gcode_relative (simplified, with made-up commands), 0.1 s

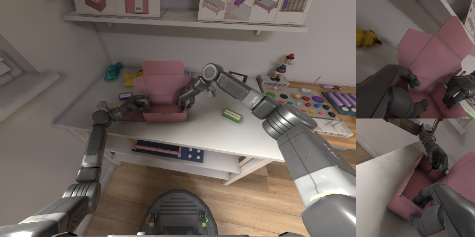R 556 -39 48, 1 -1 -100, -1 100 -1, 7, tips 15 38 121, 23 60 124, 5 60 124, -10 43 56, -22 42 51. L 561 152 68, 2 -98 -21, -99 1 -13, 34, tips 24 -26 124, 23 -74 125, 10 -77 125, -10 -41 65, -21 -39 59. Base. Head 0 46. Camera 124 -1 515, 61 0 -79, 0 -100 0

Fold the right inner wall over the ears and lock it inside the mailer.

T1 G91 G1 X0.0 Y0.0 Z0.0 A0.0 B0.0 C0.0 S0.5
T2 G91 G1 X0.0 Y0.0 Z0.0 A0.0 B0.0 C0.0 S38.9
